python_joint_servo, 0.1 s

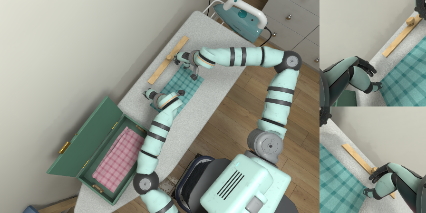R joints 115 99 -97 110 -117 63 -151, 572 -375 922, 0 0 -100, 100 -6 0, 26, tips 13 20 104, 18 59 105, 3 59 106. L joints 115 9 -68 64 89 -104 107, 586 -168 922, 0 0 -100, -100 6 0, 26, tips 13 -20 104, 18 -59 105, 4 -59 105. Torso joints 126. Base. Camera 391 49 1921, 15 -20 -97, -83 -56 -1
right.servo_j([2.006, 1.736, -1.695, 1.924, -2.051, 1.094, -2.637])
right.gripper.move(0.026)
right.move_thumb(0.013, 0.020, 0.104)
right.move_index(0.018, 0.059, 0.105)
right.move_middle(0.003, 0.059, 0.106)
left.servo_j([2.005, 0.158, -1.191, 1.113, 1.553, -1.818, 1.873])
left.gripper.move(0.026)
left.move_thumb(0.013, -0.020, 0.104)
left.move_index(0.018, -0.059, 0.105)
left.move_middle(0.004, -0.059, 0.105)
torso.move(0.126)
base.move(0.000, 0.000, 0.000)

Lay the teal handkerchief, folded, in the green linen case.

right.servo_j([1.959, 1.732, -1.706, 1.936, -2.081, 1.038, -2.586])
right.move_thumb(0.013, 0.021, 0.104)
right.move_index(0.018, 0.058, 0.105)
left.servo_j([1.973, 0.144, -1.208, 1.111, 1.516, -1.788, 1.876])
left.move_index(0.018, -0.058, 0.105)
